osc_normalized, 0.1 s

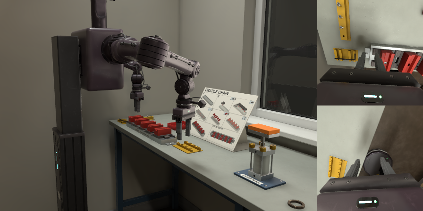R 283 -369 130, 0 0 -100, -90 -43 0, 59. L 421 383 100, 0 0 -100, 0 -100 0, 26. Base. Camera -405 -1378 471, 48 86 -17, 87 -49 0

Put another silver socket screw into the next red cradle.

[0.000, 0.000, 0.000, 0.000, 0.000, 0.000, -0.08, 0.076, 0.114, -0.005, 0.000, 0.000, 0.000, 0.53, 0.000, 0.000, 0.000]
